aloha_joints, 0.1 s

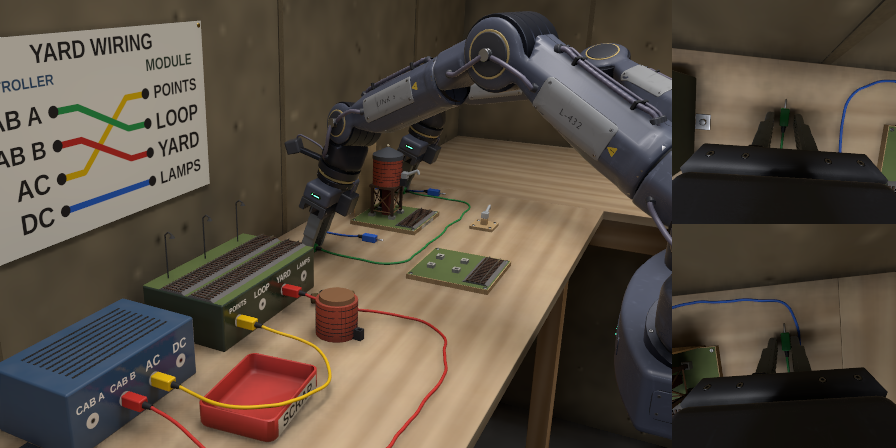R joints 38 64 52 54 -70 61 9, 686 -390 19, 34 0 -94, -1 -100 0, 19. L joints -28 70 -20 53 -10 46 27, 685 3 19, 34 1 -94, 1 -100 -1, 28. Torso joints 514. Base. Camera 106 1010 454, 44 -83 -33, -88 -47 0
[-0.492, 1.227, -0.345, 0.928, -0.182, 0.809, 0.466, 0.25, 0.655, 1.117, 0.913, 0.950, -1.216, 1.064, 0.151, 0.17, 0.514, 0.000, 0.000, 0.000]

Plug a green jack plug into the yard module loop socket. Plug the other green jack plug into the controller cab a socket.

[-0.489, 1.235, -0.344, 0.920, -0.181, 0.808, 0.466, 0.25, 0.654, 1.120, 0.910, 0.951, -1.217, 1.060, 0.154, 0.17, 0.514, 0.000, 0.000, 0.000]
